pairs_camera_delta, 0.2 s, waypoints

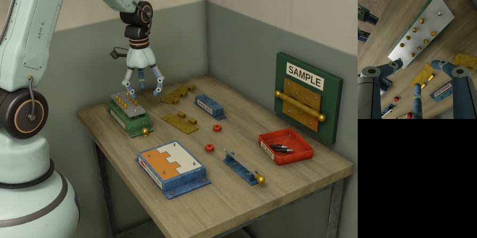R -111 -91 1425, 5 87 49, 75 -35 55, 66, tips 0 -43 147, 35 21 146, -34 20 146. Base. Camera 728, -6 -87 -49

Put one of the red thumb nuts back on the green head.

position x=+140 y=+17 z=-48 rotation rx=-1.4 ry=-26.0 rz=-15.0 grip=-34 thumb thumb_x=+0 thumb_y=+19 thumb_z=-2 index index_x=-18 index_y=-10 index_z=-3 middle middle_x=+17 middle_y=-11 middle_z=-3 | base forward=+0 left=+0 turn_left=+0.0
